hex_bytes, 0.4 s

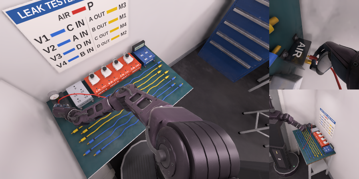R -378 661 227, -40 48 78, -91 -12 -40, 1, tips 13 30 89, 15 48 91, 5 38 53, -8 34 48, -16 31 47. Base. Camera 1525, 3 89 45, 100 -4 0

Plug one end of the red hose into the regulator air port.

84B7F08257C1740850FFF800800800800800800800800800800800800800800800800800800
